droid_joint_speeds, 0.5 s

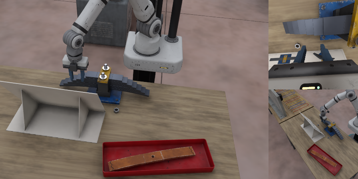R joints 38 27 104 0 50 -37, 467 -317 131, -1 0 -100, 2 100 0, 42. Torso joints 480. Base. Camera 1531 17 1059, -74 -4 -67, -10 99 6

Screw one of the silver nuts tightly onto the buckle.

[0.12, 0.47, -0.43, 0.00, -0.04, -0.12, 0.62, 0.000, 0.000, 0.000, 0.000]
